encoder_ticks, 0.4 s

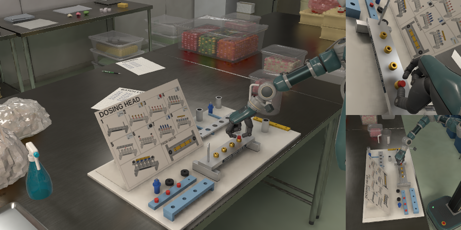R joints 65 83 -98 97 102 -23 -27, 463 -384 78, -1 1 -100, 88 47 0, 11, tips 18 28 107, 19 63 108, 7 45 64, -10 43 56, -22 41 51. Torso joints 777. Base. Camera 118 928 861, 39 -80 -45, -90 -43 -1
2791,2994,927,3151,3205,1791,1737,11,18,28,107,19,63,108,7,45,64,-10,43,56,-22,41,51,777,0,0,2048

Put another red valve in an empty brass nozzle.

2890,2949,893,3168,3094,1734,1887,25,17,18,107,17,75,108,7,44,73,-10,41,63,-22,39,57,776,0,0,2048
